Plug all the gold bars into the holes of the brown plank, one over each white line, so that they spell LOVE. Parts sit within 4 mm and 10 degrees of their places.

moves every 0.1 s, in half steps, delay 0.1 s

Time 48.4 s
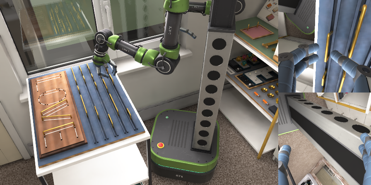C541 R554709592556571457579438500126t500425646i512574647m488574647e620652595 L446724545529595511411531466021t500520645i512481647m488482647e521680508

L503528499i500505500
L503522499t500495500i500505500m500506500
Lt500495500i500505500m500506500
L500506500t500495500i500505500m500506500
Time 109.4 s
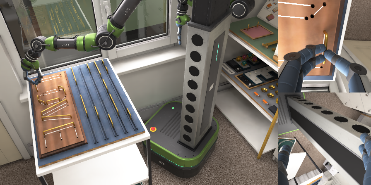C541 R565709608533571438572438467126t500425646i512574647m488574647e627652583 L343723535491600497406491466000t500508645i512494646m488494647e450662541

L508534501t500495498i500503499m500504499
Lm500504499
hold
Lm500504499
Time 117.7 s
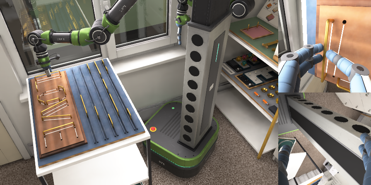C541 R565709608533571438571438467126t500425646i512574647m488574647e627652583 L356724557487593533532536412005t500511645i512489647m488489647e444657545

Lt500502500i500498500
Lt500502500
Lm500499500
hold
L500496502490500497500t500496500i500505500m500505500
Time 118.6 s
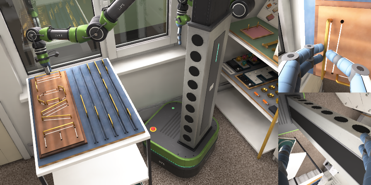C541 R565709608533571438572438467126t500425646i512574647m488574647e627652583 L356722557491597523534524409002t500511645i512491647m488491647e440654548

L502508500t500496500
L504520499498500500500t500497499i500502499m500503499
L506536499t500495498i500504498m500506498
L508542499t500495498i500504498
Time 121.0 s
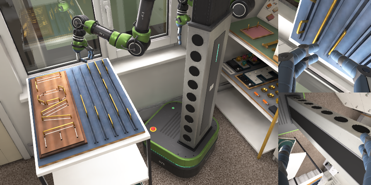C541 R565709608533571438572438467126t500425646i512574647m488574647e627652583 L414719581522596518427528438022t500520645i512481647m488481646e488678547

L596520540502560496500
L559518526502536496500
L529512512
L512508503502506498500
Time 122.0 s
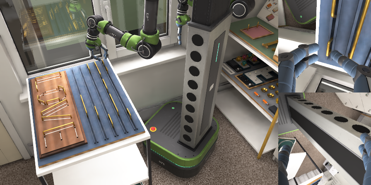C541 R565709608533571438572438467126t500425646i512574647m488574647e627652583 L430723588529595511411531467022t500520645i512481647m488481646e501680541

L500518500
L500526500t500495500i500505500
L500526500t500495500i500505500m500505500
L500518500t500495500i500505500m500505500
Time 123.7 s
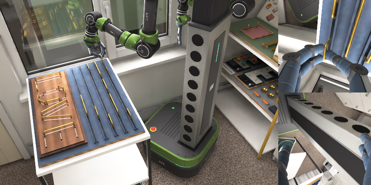C541 R565709608533571438572438467126t500425646i512574647m488574647e627652583 L428717586528595513413531461001t500509645i512491647m488491646e500680542

L397490404498408498500
L379496388498394500500
L372498379498386500500
L369498375498382500500
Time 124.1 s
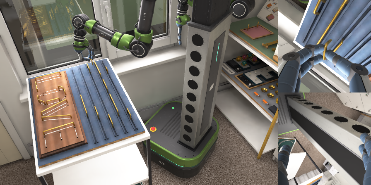C541 R565709608533571438572438467126t500425646i512574647m488574647e627652583 L412715571519595525443531424001t500509645i512491647m488491646e491679544

L369498375498380500500
L368498377498380502500
L368498377504380502500
L370500377515380506500
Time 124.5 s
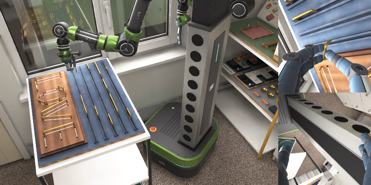C541 R565709608533571438572438467126t500425646i512574647m488574647e627652583 L390715552500595532502532405001t500509645i512491647m488491646e475675543

L370498377519380508500
L372498377513380508500
L379496386502388502500
L391496402493400493500
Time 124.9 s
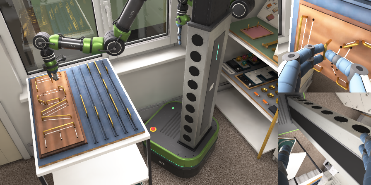C541 R565709608533571438572438467126t500425646i512574647m488574647e627652583 L368715532475592531558540429001t500509645i512491647m488491646e459668536

L417496425489422489500
L445496453490448487500
L473496474491472491500
L489496489495488495500
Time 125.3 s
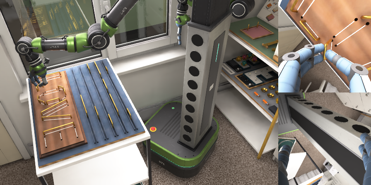C541 R565709608533571438571438467126t500425646i512574647m488574647e627652583 L354715520471594515585533458001t500509645i512491647m488491646e442655531

hold
hold
L502496500500500500500
hold
L502500500
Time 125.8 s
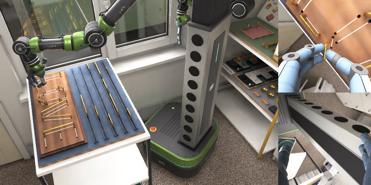C541 R565709608533571438572438467126t500425646i512574647m488574647e626652583 L353715519472595513586531460001t500509645i512491647m488491646e439652530

L504510499501498504500
L504522499501498508500
L504532499501498508500
L502536498501498508500
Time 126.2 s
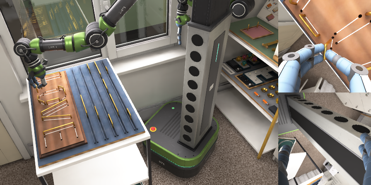C541 R565709608533571438572438467126t500425646i512574647m488574647e627652583 L353717519470594513586533461001t500509645i512491647m488491646e440653530

L502532498
L502526498
L502520500
L502518500
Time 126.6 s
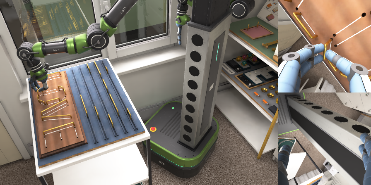C541 R565709608533571438572438467126t500425646i512574647m488574647e627652583 L353722518467594513586535462001t500509645i512491647m488491646e441655530

hold
hold
hold
hold
Lt500495498i500504498m500504498
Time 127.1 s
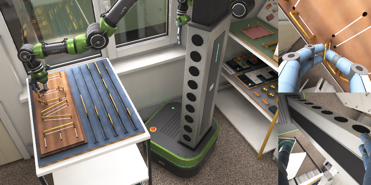C541 R565709608533571438572438467126t500425646i512574647m488574647e627652583 L353724518467594513585535462001t500509645i512491646m488491646e441654530

L502498502t500501500i500501500m500501500
Lt500502500i500499500m500499500
L502496502t500503500i500497500m500497500
L506488499t500503500i500496500m500496500
L508478499
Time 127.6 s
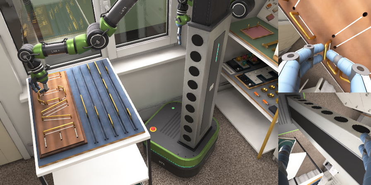C541 R565709608533571438572438467126t500425646i512574647m488574647e627652583 L353724518467594513585535462004t500511645i512490647m488490647e441654530

L510478497t500502500
L506484499
Lt500501500i500499500
hold
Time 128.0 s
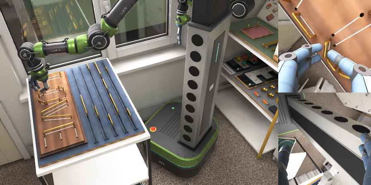C541 R565709608533571438572438467126t500425646i512574647m488574647e626652583 L354721518467593513585535462010t500514645i512487647m488487647e442656530

hold
L498498502494502483500t500495500i500505500m500505500
L494496501490502470500
L494494501490502470500i500506500m500505500
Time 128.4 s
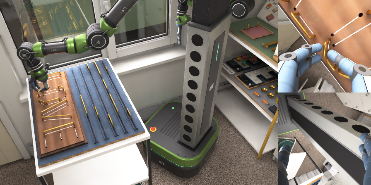C541 R565709608533571438572438467126t500425646i512574647m488574647e627652583 L354722518471595512587531461008t500513645i512488647m488488647e441655530

L498498502t500495500i500506500m500505500
L504506500t500495500i500505500m500505500
L504514500t500497499i500503499m500502499
L506530501t500492496i500507497m500507497
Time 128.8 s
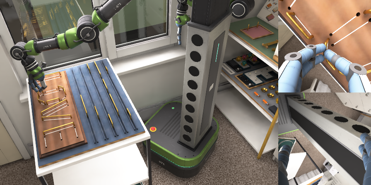C541 R565709608533571438571438467126t500425646i512574647m488574647e626652583 L353722518481598508589521460000t500507646i512494647m488494647e432644530

L508542501t500495498i500505498m500504498
L508540501
Lm500504499
hold
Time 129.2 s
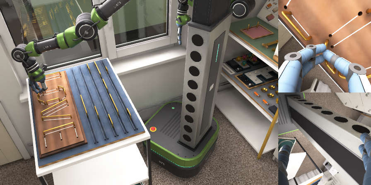C541 R565709608533571438572438467126t500425646i512574647m488574647e627652583 L353725518480598508589521460000t500505644i512494646m488494646e430642530

hold
hold
L508512501t500499499i500503499m500503499
L508498501t500499500i500500501m500501500
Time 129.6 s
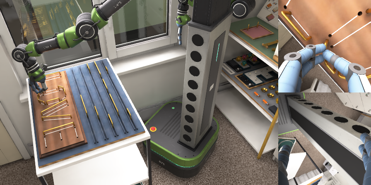C541 R566709608533571438572438467126t500425646i512574647m488574647e627652583 L353725518480598508589522460000t500505644i512493646m488493646e430642530

L508486501t500502500i500498500m500498500
L508474503500504498500t500503500i500497500m500497500
L522464505502516502500t500505500i500496500m500496500
L541458507503530506500t500509501i500492500m500492500
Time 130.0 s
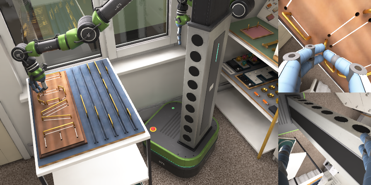C541 R565709608533571438571438467126t500425646i512574647m488574647e627652583 L353723518481598509589521459000t500507644i512492647m488491646e432645530

L577470512505556507500t500511501i500490500m500491500
L605482515505580507500t500510501m500492500
L629494518504600502500
L642496522500612500500
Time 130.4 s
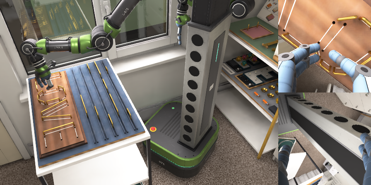C541 R565709608533571438572438467126t500425646i512574647m488574647e626652583 L365719520482597517571525434018t500518645i512482647m488483646e446659532

L650498525498618500500
L652498525500622500500
L652498525502622500500
L650498523504622499500
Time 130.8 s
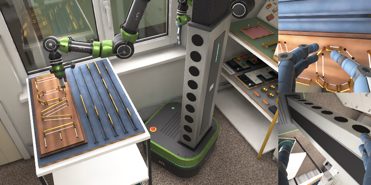C541 R565709608533571438572438467126t500425646i512574647m488574647e627652583 L389718524496597525516525405021t500520645i512481647m488481646e470673536

L650498523504620499500
L648500525504620499500
L648504525504620497500
L644510526504618497500
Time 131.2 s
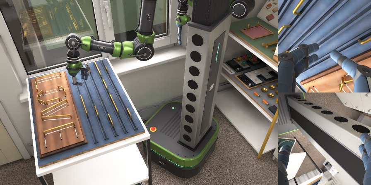C541 R565709608533571438572438467126t500425646i512574647m488574647e627652583 L413718528513596524453528416021t500520645i512481647m488481646e494679538

L630516522504606497500
L610520520502590496500
L577520514502564498500
L547518508500540498500
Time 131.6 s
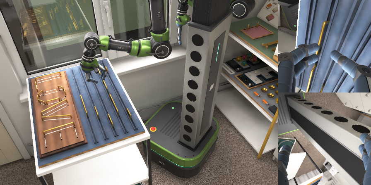C541 R565709608533571438572438467126t500425646i512574647m488574647e627652583 L434721532527595514416530456021t500520645i512481647m488481646e516679540

L522512505
hold
hold
hold
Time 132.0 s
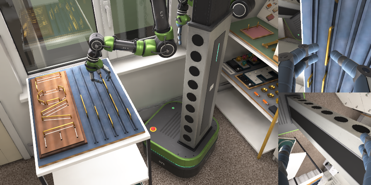C541 R565709608533571438572438467126t500425646i512574647m488574647e627652583 L438723532529595511411531466021t500520645i512481647m488481646e522678541

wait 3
L500502500
L498502500
hold
hold
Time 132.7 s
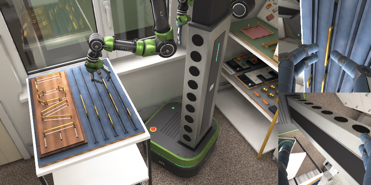C541 R565709608533571438572438467126t500425646i512574647m488574647e627652583 L438723532529595511411531466021t500520645i512481647m488481646e522678541

hold
L502512500t500496500i500504500m500504500
L502524500i500505500m500505500
L502528500t500496500i500505500
L500522500502502500500t500496500i500505500m500505500
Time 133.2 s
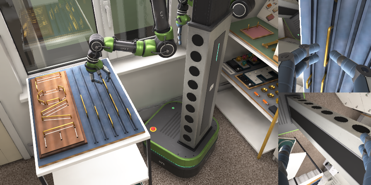C541 R565709608533571438572438467126t500425646i512574647m488574647e627652583 L438725532529595511411531466017t500517645i512483647m488483646e522678541

L500514500t500496500i500505500m500505500
Lt500496500i500505500m500505500
L500502500500500500500t500496500i500505500m500505500
Lt500496500i500505500m500505500
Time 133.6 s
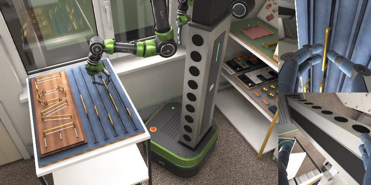C541 R565709608533571438572438467126t500425646i512574647m488574647e627652583 L438728532529595511411531467007t500513645i512489647m488489647e522678541

Lt500498500i500506500m500505500
L500498502t500498499i500502499m500502499
L500486500t500494497i500505497m500504497
L500472500t500489495i500507496m500507496
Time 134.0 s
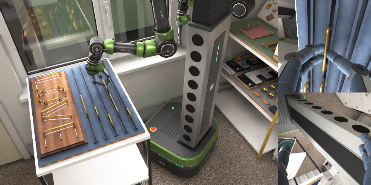C541 R565709608533571438572438467126t500425646i512574647m488574647e627652583 L438728532529595511411531467003t500512646i512492648m488492647e522678541

L500452500i500508496
L496438500500496500500
L478438497500486500500
L455448492500472500500
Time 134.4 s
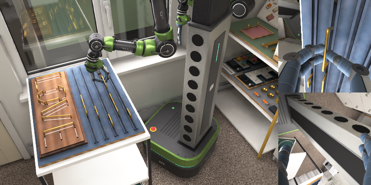C541 R565709608533571438572438467126t500425646i512574647m488574647e627652583 L438723532529595511411531467001t500510645i512492647m488492646e521678541

L417466488500448500500
L381482481500426498500
L352494477500406498500
L334498473498396500500
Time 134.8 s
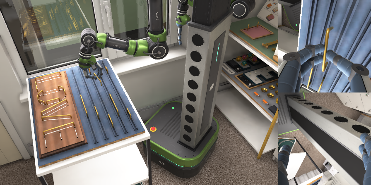C541 R565709608533571438572438467126t500425646i512574647m488574647e627652583 L427715531526595518421531447001t500510645i512492646m488492646e509680540

L326498472498390500500
L324498472498388502500
L326498472498388502500
L330498473498390502500
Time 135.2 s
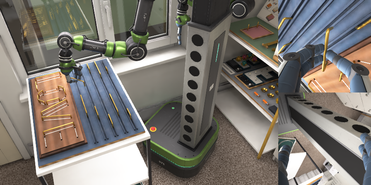C541 R565709608533571438572438467126t500425646i512574647m488574647e627652583 L399715527512595529465532412001t500510645i512492646m488492646e482677536

L348496477498402502500
L372496480498416502500
L411496487498440502500
L447496491500462502500
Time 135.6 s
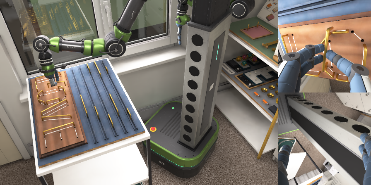C541 R565709608533571438572438467126t500425646i512574647m488574647e627652583 L375715523497595531513531406001t500510645i512492646m488492646e458667533

L476496497
hold
L500498500
hold
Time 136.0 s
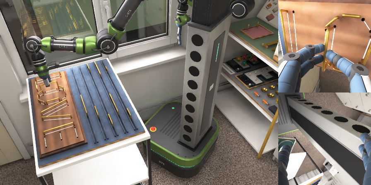C541 R565709608533571438572438467126t500425646i512574647m488574647e626652583 L366715522489595529533531411001t500510645i512492646m488492646e451663532

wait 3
L504496502
hold
hold
L504498500
hold
hold
L502510500500498500500
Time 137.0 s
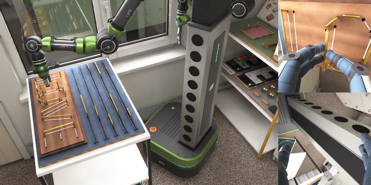C541 R565709608533571438572438467126t500425646i512574647m488574647e627652583 L366715522489595529533531411001t500510645i512492646m488492646e451663532

L502522500500498498500
L502534500
L502538500
L502534500
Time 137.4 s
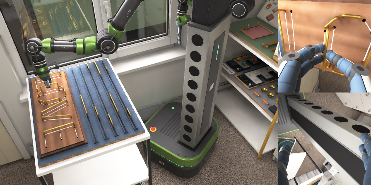C541 R565709608533571438572438467126t500425646i512574647m488574647e627652583 L366718522490595529534531411001t500510645i512492646m488492646e451663532

L502526500
L502520500
L502514500
L502510500
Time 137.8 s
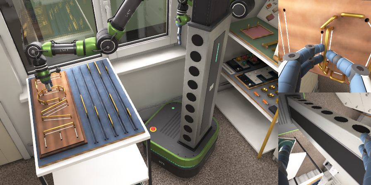C541 R565709608533571438572438467126t500425646i512574647m488574647e627652583 L366723522490595529534531411001t500510645i512492646m488492646e451663532

hold
hold
hold
Lt500495498i500504498m500504499
Lt500501500i500501500m500501500
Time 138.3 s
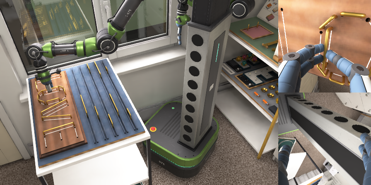C541 R565709608533571438572438467126t500425646i512574647m488574647e627652583 L366724522490595529534531411001t500510645i512492646m488492646e451663532

L502498500t500502500i500499500m500499500
L504496500t500503500i500497500m500497500
L504486499t500503500i500497500m500497500
L504478497t500502500
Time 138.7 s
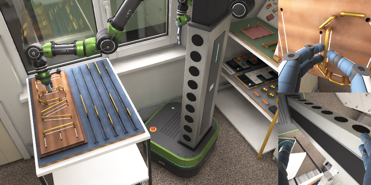C541 R565709608533571438572438467126t500425646i512574647m488574647e627652583 L366724522490595529534531411005t500512645i512490647m488490646e451663532

L505478495t500501500i500497500m500498500
Lm500498500
Lt500501500i500498500
hold
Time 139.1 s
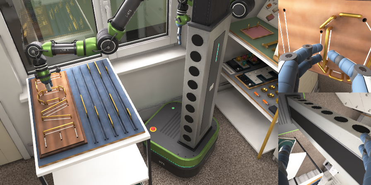C541 R565709608533571438572438467126t500425646i512574647m488574647e627652583 L366722521490595529534531411009t500514645i512487647m488488647e451663532

Lm500499500
hold
L502498502494500497500t500496500i500505500m500505500
L501498504482500496500m500505500
L499498506479502493500i500505500m500505500
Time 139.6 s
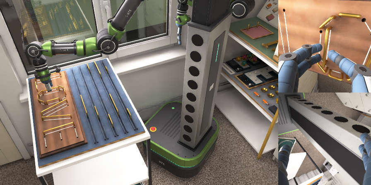C541 R565709608533571438572438467126t500425646i512574647m488574647e627652583 L366722521491595528534530411008t500513645i512488647m488488647e451663532

Lt500496501i500505500m500505500
L500502504t500496501i500505500m500505500
L502510500t500496500
L504522500t500497499i500503499m500502499
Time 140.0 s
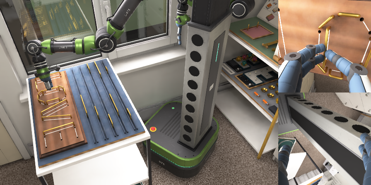C541 R565709608533571438572438467126t500425646i512574647m488574647e627652583 L366722521493598520534521408000t500509646i512494647m488494647e450662534

L506534501t500494497i500505498m500505498
L508536501
hold
L506524501
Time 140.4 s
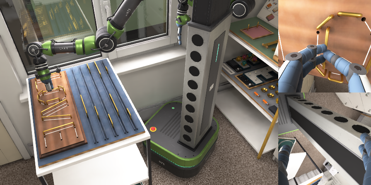C541 R565709608533571438572438467126t500425646i512574647m488574647e627652583 L366725521493598520534521408000t500506644i512496646m488495646e450662534

hold
hold
hold
L506510501t500498500i500502500m500502500
L506498501t500501500i500501500m500501500
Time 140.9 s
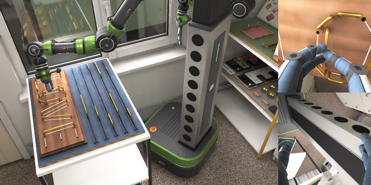C541 R566709608533571438572438467126t500425646i512574647m488574647e627652583 L366725521492598520534521408000t500506644i512495646m488495646e450662534

L506486503498500498500t500502500i500499500m500499500
L507476505498502498500t500503500i500497500m500497500
L516466518496512500500t500504500i500495500m500495500
L530460536492528499500t500509500i500490500m500490500
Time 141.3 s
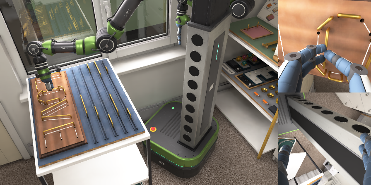C541 R565709608533571438571438467126t500425646i512574647m488574647e627652583 L366723522493598519534520408000t500508644i512494646m488494646e450663534

L552470567486552498500t500510501i500489501m500489501
L573482594480576498500t500509501i500491501m500491501
L592494616476594499500i500494501
L603498628471604502500i500497500m500497500
